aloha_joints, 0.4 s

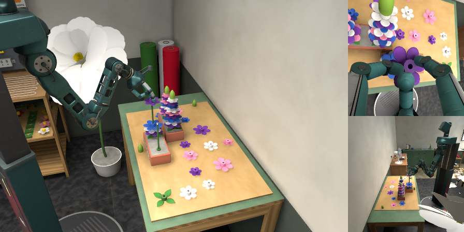R joints 7 17 131 2 -99 129, 501 -120 1035, 27 -51 -82, -86 -52 4, 23, tips 0 -13 140, 21 12 158, 19 -11 99. Torso joints 702. Base. Camera -308 -1026 1731, 61 57 -55, 67 -74 -1
[0.126, 0.300, 2.292, 0.034, -1.734, 2.252, 0.16, 0.000, -0.013, 0.140, 0.021, 0.012, 0.158, 0.019, -0.011, 0.099, 0.702, 0.000, 0.000, 0.000]

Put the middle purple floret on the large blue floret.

[0.127, 0.281, 2.282, 0.036, -1.703, 2.251, 0.06, 0.000, -0.009, 0.138, 0.013, 0.008, 0.155, 0.019, -0.010, 0.099, 0.702, 0.000, 0.000, 0.000]
